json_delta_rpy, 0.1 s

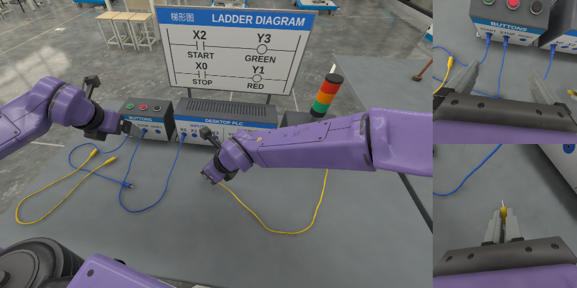R 422 162 851, 14 48 -87, 96 -27 1, 11. L 410 422 954, 49 9 -87, 17 -99 0, 94. Base. Head 20 48. Camera 124 27 1352, 63 22 -75, 33 -94 0

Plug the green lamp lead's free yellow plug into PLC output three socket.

{"right": {"position": {"x": 7.8, "y": -10.1, "z": 9.1}, "rotation": {"roll": 0.0, "pitch": 0.0, "yaw": -3.7}, "grip": 0.00}}
